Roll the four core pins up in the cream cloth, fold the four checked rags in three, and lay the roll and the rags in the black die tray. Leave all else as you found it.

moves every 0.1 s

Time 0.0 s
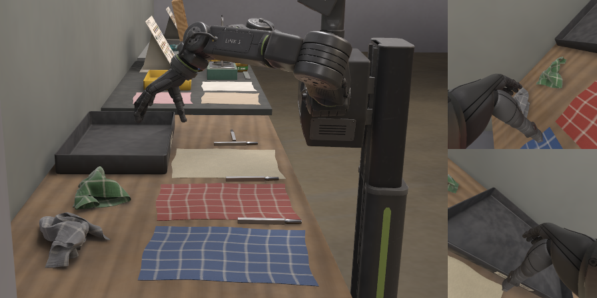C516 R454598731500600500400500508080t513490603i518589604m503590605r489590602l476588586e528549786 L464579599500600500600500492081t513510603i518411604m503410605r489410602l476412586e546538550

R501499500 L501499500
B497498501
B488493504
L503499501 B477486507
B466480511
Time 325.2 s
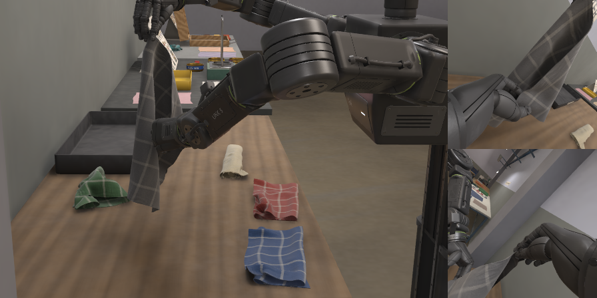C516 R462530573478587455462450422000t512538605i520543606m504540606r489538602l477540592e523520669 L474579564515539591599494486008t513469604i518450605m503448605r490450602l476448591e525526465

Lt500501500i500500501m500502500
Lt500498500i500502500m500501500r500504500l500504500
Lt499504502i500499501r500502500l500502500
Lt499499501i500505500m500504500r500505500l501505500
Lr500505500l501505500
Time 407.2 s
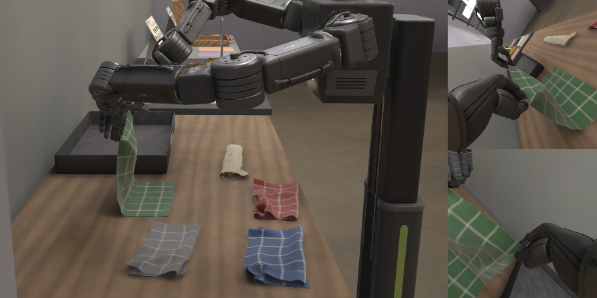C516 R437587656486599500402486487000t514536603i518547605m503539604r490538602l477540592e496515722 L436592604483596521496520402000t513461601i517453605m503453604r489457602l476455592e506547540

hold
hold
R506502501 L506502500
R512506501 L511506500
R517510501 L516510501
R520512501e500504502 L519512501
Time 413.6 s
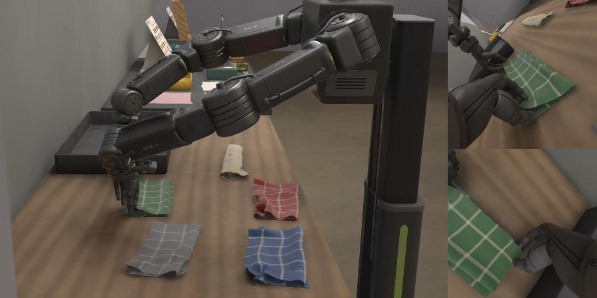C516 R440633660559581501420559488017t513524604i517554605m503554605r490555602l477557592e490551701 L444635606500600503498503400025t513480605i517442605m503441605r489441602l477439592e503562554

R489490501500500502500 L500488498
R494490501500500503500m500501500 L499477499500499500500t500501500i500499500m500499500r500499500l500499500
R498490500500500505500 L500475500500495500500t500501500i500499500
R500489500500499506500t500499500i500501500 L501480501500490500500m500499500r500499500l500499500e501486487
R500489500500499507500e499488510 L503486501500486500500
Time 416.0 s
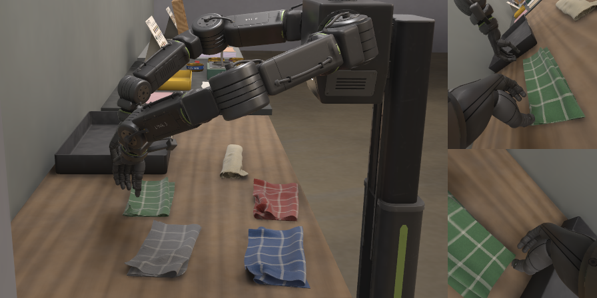C516 R437625660542591501410542487022t512522604i517557605m503557605r490558602l477559592e490541708 L447624606499600502539502408036t512485605i518437605m503437605r489436602l477434592e507551541

R508496498500501507500 L504499503499485500500
R509497497500501508500t500498500i500502500m500502500r500502500l500502500 L504499503499483500500t500501500m500499500r500499500l500499500
R509498497500501508500t500498500m500502500 L504499503500482500500e495483501
R510498497500501509500t500497500i500502500m500503500r500502500l500502500 L504499504500480500500t500501500i500499500m500499500
R511498497500501509500i500502500r500502500l500502500 L505499504500480500500
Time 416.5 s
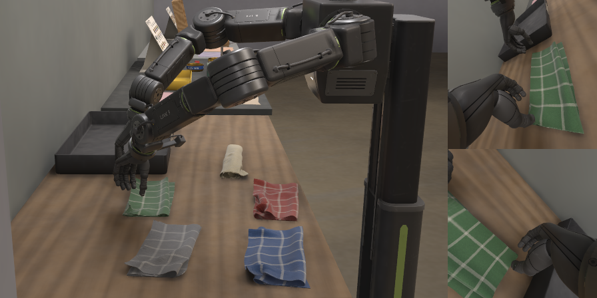C516 R440624658531595501406531488028t512519604i517560605m503560605r489560602l477562592e490537711 L448624607499600501561501421038t512486605i518435605m503435605r489435602l477433592e506545540

R511498497500501510500t500497500i500503500m500502500r500502500l500502500 L505499504500479500500t500501500i500499500m500499500r500499500l500499500
R511498496500501510500m500502500r500502500l500502500 L505499504500478500500
R512499495500501510500t500497500i500502500m500502500r500502500l500502500 L504499504500477500500t500501500i500499500m500499500l500499500
R512500495500501510500i500502500m500502500r500502500l500503500 L503499504500477500500
R513501495500502510500t500498500i500502500m500502500r500503500 L503499503500477501500t500501500i500499500m500499500r500499500l500499500
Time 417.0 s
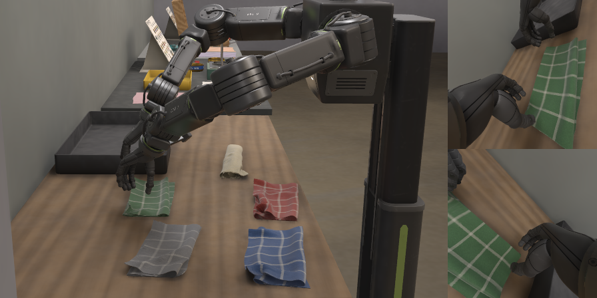C516 R443624656518598501402518490034t512516604i518563605m503563605r489563602l477565592e491536714 L449624608499600501581501441040t512487605i518434605m503434605r489434602l477432592e508549539

R514504496500502510500t500498500i500503500m500503500l500503500 L503501504500477501500
R514506495499503510500t500498500r500502500 L504502504500477501500t500501500i500499500m500499500r500499500l500499500
R513508495499502510500t501497500i500503500m500503500r500503500l500502500 L504504504500478500500e498514509
R511509495499502509500l500502500 L504505504500479500500t500501500i500499500r500499500l500499500e497512510
R508510497500502508500t500497500i500502500m500502500l500502500 L503506503500480500500
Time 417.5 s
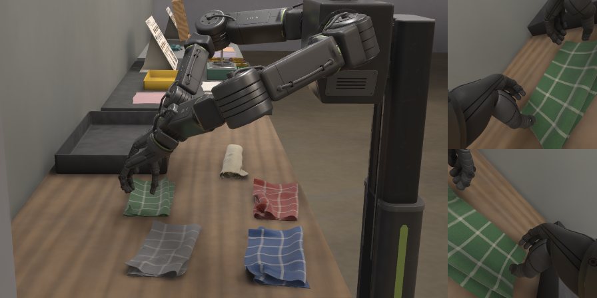C516 R448627654502600500400502493042t513512604i518567605m503567605r489567602l477569592e492540715 L450626610499600500596501473042t512488605i518433605m503433605r489433602l476431592e508555541

R505511498500502506500 L503508503500481501500t501501500m500499500
R503514499500501504500t500499500e500512495 L502510502500483501500
R502517500e499512492 L502513501500484500500
R502519500 L501521500500486500500t500501500
R501518501 L501526500500488500500
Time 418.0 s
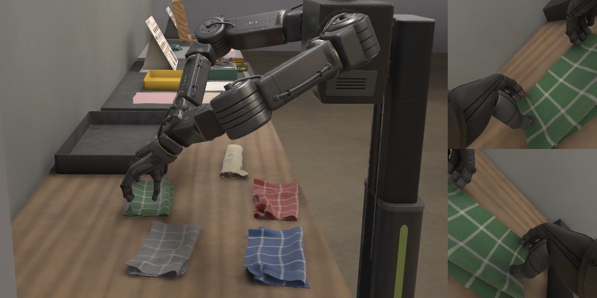C516 R449634654498600500400498495044t513511604i518567605m503568605r489567602l477570592e492545714 L450632610499600500600501497044t513489605i518433605m503432605r489433602l476431592e508561545

R501512500 L501522500
L501512501
hold
hold
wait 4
L500499500500499500500
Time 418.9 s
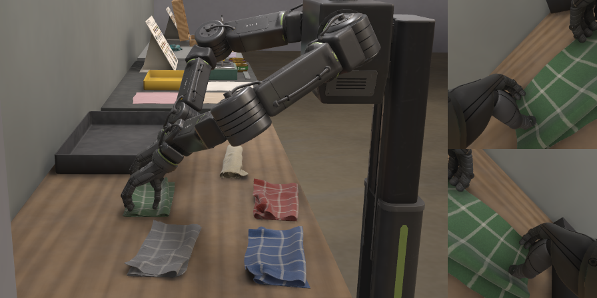C516 R449636654498600500400498495044t513511604i518567605m503568605r489567602l477570592e492547713 L450636611498600500600502501044t513489605i518433605m503432605r489433602l476431592e508565548

hold
hold
L501500500
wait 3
R501500501 L501500500
R501502501 L502503500500501500500
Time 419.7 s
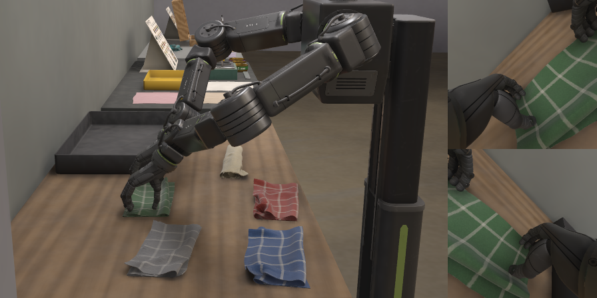C516 R449636654498600500400498495044t513511604i518567605m503568605r489567602l477570592e492547713 L450636610498600500600502502044t513489605i518433605m503432605r489433602l476431592e508565548

L502504500
R501502500 L502505500
R501502500500500499500 L502505500
R500503500
Rt500503500i500498500m500499500r500496500l500495500 L501504499t500499500r500504500l500504500
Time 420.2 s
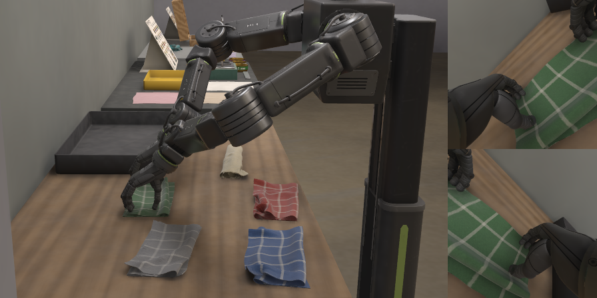C516 R449637654498600500400498494043t513511604i518567605m503568605r489567602l477569592e492547713 L451637611498600500600502502044t513488604i518433605m503432605r489433602l476431592e508566548

R499503500t501511499i500494499m500497499r500494500l500494500 L500504499t500491499i500505500m501503500r500505500l500505500
R498503500t501520497i500490499m500495499 L499504499499500501500t501483497i500509499m501505499
R497503500t502522495i500489498m500494499l500497500 L497503500t501478496i500511499m500507499l500503500
R496503501500500501500t501518496i500490499m500493500r500496500l500496500 L497503500t501481496i500510499m500507499r500504500l500503500
R497502501t501511497i500491499m500493500r500495500l500495500 L497503500t501487497i500509499m500507500r500505500l500505500
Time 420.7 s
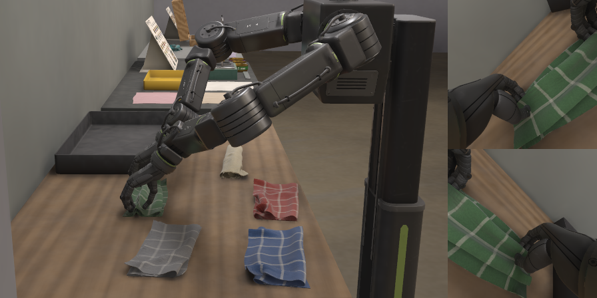C516 R447637654498600500400498495014t514532600i518557604m503561604r489561602l477563592e492548712 L449637610497600499600503502017t514469601i518442604m503438604r489438602l476437592e508566549

R498502501t500506499i500493499m500494500r500494500l500494500 L499503500t501492498i500509499m500506500r500506500l501506500
R499503500t500505499i500493499m500494500r500495500l500494500 L499503500t501494498i500508498m500506499r500506500l501506500
R499503500t500506498i500493498r500495500l500495500 L499503500500500500500t500494498i499507498m500505499r500505500l500505500
R498503500t500507497i500493498m500495499r500496500l500496500 L498503500t500494498i499507498m500505499r500505500l500504500
R498503500t501508497i499493498m500495499r500497500l500497500 L498503500m500503500l500503500
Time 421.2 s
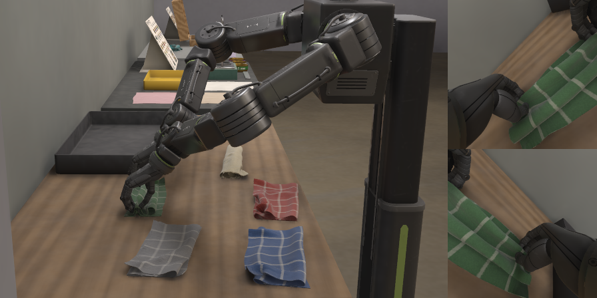C516 R446637654497600500400497494006t514534601i518552604m503554604r489553603l477554592e492548712 L448637611497600499600503501004t514464600i517449603m504447603r489446603l477445592e508566549

R497504500 L497503499t501493498i500506499m500502500r501504500l500503500
R497503501500500500500t501509497i500493498r500498500 L497504499t501492497i500507498m500502500
R497503501t501509497i500493498m500497500r500497500l500498500 L497504499500500500500m500502500r500503499l500502500
R496504501 L497504499t501491497i500507498m500502500r500503499
R496504500t500510496i500493498 L496504499m500502500l500501500
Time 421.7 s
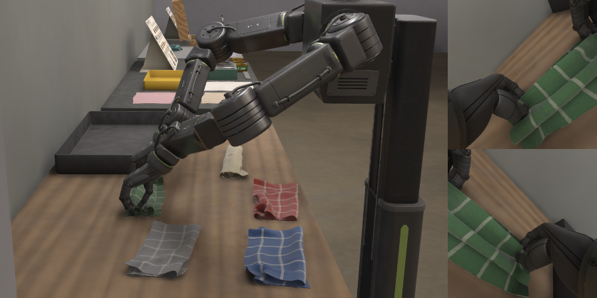C516 R445637654497600500400497494003t514535601i517550604m503551604r489550603l477551592e492548711 L447637610496600499600504501003t514464601i517449604m503449603r489449602l477448592e508566550

R496503500500500501500i500492498m500497499r500498499l500499500 Lm500502500l500501500
Rt500511496l500499500 Lt501490496i500508498r500503500l500501500
L499503500m500503499l500501500
R499504501t500512496r500498500l500498500 Ll500501500
Ri500492497m501496499 Lt501489496i499508498l500501500
R500504501 L500504500l500501500
Lr500502500l500501500
Rt500513495i499491497 Lt501488495i500509497m500503499r500503499l500501500
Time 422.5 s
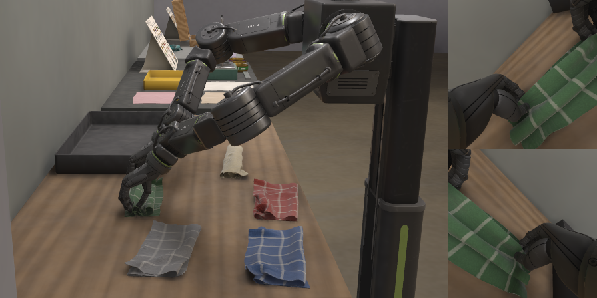C516 R444637654496600500400496494003t515535602i518550604m504551604r489549603l477549592e492549711 L446637610496600500600504501002t514465602i517450604m503451603r489451603l477451592e507566550

Rr500498499 Ll500501500
hold
Rl500499500
Rm500495499 L500504500500500500500
hold
Rr501498500
hold
R500503501i500490497r500497500 L500503500
R501500501 L501500500
R501497501t500514494 L501497500
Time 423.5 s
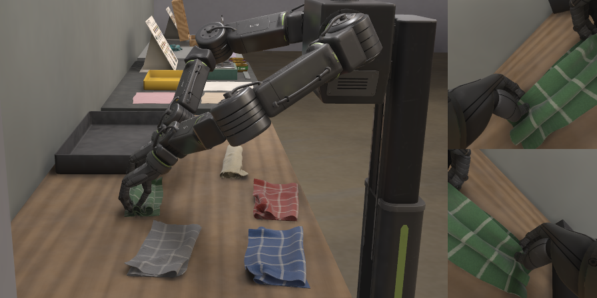C516 R444637654496600500400496494002t515535602i518549605m504550605r489547603l477548592e492548711 L446637610496600500600504501001t514464601i518450604m503451604r489451602l477451592e507566550

R502494501m500495498l500499500 L501493499
R502490500i499490496 L502489499l500501500
R503487500 L503486500i499510497r501502500
R503486500 L504486500t501488495
R503486500 L503487500
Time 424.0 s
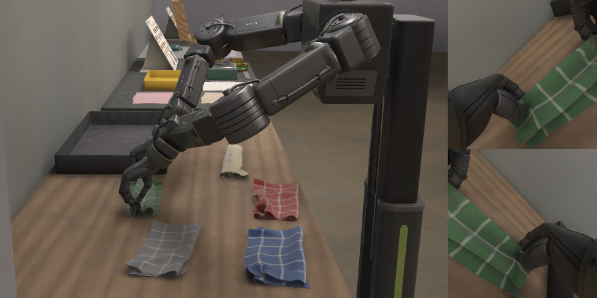C516 R444633654496600500400496494002t515535602i518550605m503549605r489546603l477547592e492546713 L447632610496600500600504501001t514464602i517450605m503451604r490452603l477452592e508564548

R502488500 L502488500m500503499r500502499
R502490501 L501490500t501487495m500504499l500501500
R501492501 L502492500i500511496r500503499
hold
hold
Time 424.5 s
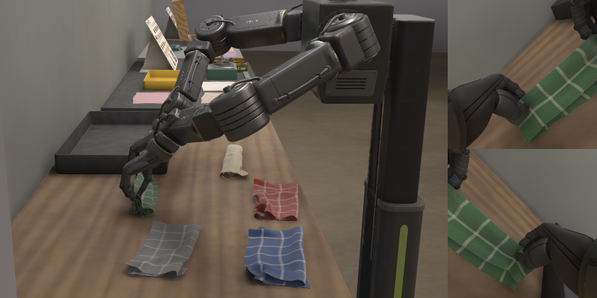C516 R445629654496600500400496494002t515535602i518550605m503549605r489546603l477547592e492544714 L447629610496600500600504501001t514464602i518450605m503451604r489453602l477453592e507563547

Lt501487494l500501500
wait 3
R504492500500501501500e499493500 L502492500500500501500
R506484500499501502500 L503484500500499503500
R507475500499500504500 L504475500500499504500e499489494
R506469501500500505500 L505469501500499505500
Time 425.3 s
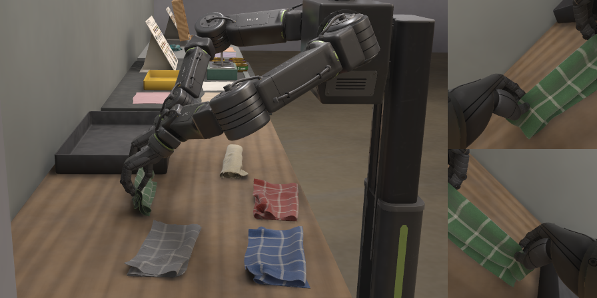C516 R446625654494600499400494495002t515535602i518550605m503549605r489546603l477547592e492541716 L447625610494600500600506502001t514464602i518450605m503451604r489453602l476454592e508561546

R505465501500500506500 L504465501500500506500
R503462501500500507500i499489496 L503462501500500507500
R502460501500500508500e502480508 L501460501500500508500
R500459501500500509500t500514494e503479508 L500459501499500508500e500493496
R499459501499500509500e503479508 L498459501499500509500e497485496
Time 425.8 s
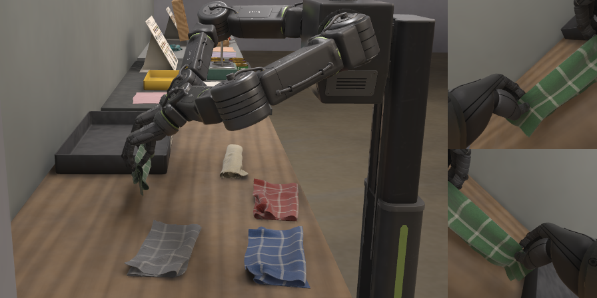C516 R446609654484599499401484495002t515535602i517550605m503549605r489546603l477547592e493533720 L448609611484599500599516502001t514464602i518450605m503451604r489453602l476454592e508556542

R498460501499500508500r501498499 L497460501499500509500e496483497
R496462502500500508500 L495462501500500509500
R495465502500500508500 L495465501500500508500
R494469502500500507500 L494469501500500507500
R494474501500500506500 L495474501500500505500
